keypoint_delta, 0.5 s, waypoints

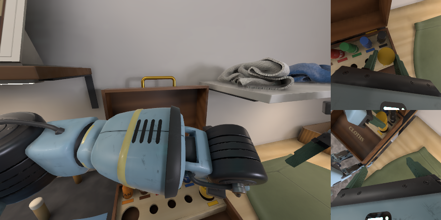R 302 216 159, -43 89 15, 34 1 94, 110. L 126 299 231, 15 87 48, 95 -1 -30, 44. Base. Head -9 20. Camera 395, 0 34 94, 100 0 0

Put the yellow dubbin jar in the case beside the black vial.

R500500500 L500503500497499502506500499 B500500500
